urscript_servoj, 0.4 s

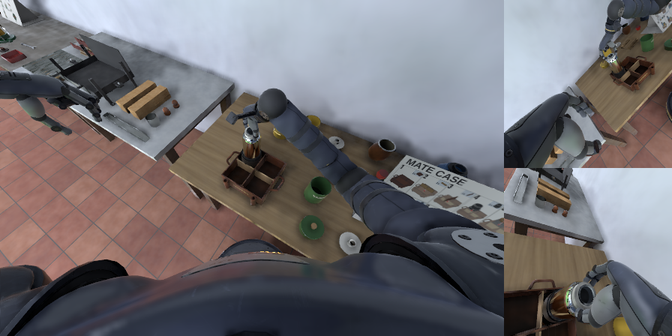R joints 41 16 -43 107 22 -91 33, 548 -40 231, 1 0 -100, 96 29 1, 49, tips 15 13 125, 24 77 126, 6 77 125, -10 43 55, -22 42 51. L joints 54 85 -36 104 110 -76 -31, 456 390 402, 1 0 -100, -64 77 0, 53, tips 15 -13 125, 24 -80 126, 7 -81 126, -10 -40 66, -22 -39 59. Torso joints 747. Base. Head -5 60. Camera 116 -5 704, 50 -4 -87, -9 -100 0
servoj([0.7088, 0.2828, -0.7586, 1.8603, 0.3794, -1.5895, 0.5799]) # right
rq_move(126) # right
set_thumb([0.015, 0.013, 0.125]) # right
set_index([0.024, 0.077, 0.126]) # right
set_middle([0.006, 0.077, 0.125]) # right
set_ring([-0.010, 0.043, 0.055]) # right
set_little([-0.022, 0.042, 0.051]) # right
servoj([0.9427, 1.4772, -0.6262, 1.8197, 1.9234, -1.3320, -0.5393]) # left
rq_move(115) # left
set_thumb([0.015, -0.013, 0.125]) # left
set_index([0.024, -0.080, 0.126]) # left
set_middle([0.007, -0.081, 0.126]) # left
set_ring([-0.010, -0.040, 0.066]) # left
set_little([-0.022, -0.039, 0.059]) # left
set_torso([0.747])
set_base([0.000, 0.000, 0.0000])
set_head([-0.0854, 1.0472])

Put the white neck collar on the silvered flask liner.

servoj([0.7077, 0.2831, -0.7594, 1.8603, 0.3785, -1.5882, 0.5800]) # right
rq_move(86) # right
set_thumb([0.014, 0.005, 0.125]) # right
set_index([0.024, 0.087, 0.126]) # right
set_middle([0.006, 0.087, 0.125]) # right
set_ring([-0.010, 0.042, 0.057]) # right
set_little([-0.022, 0.041, 0.052]) # right
set_index([0.024, -0.081, 0.126]) # left
set_little([-0.022, -0.039, 0.060]) # left
set_base([0.000, 0.000, -0.0001])
